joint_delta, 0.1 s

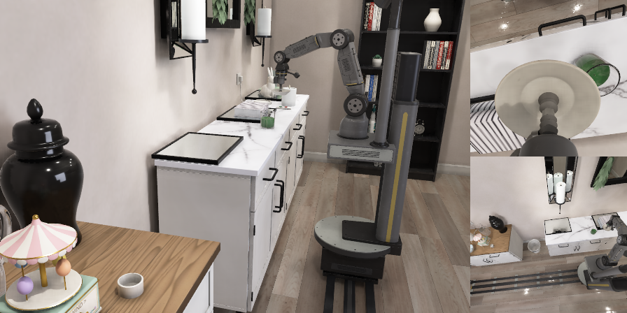R joints 7 11 -14 103 3 66 -22, 468 -143 182, 0 0 -100, 0 100 0, 0. Torso joints 379. Base. Camera 168 2200 525, 22 -93 -29, -97 -24 2

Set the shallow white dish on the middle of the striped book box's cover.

R500499500500500500500500 B499450501
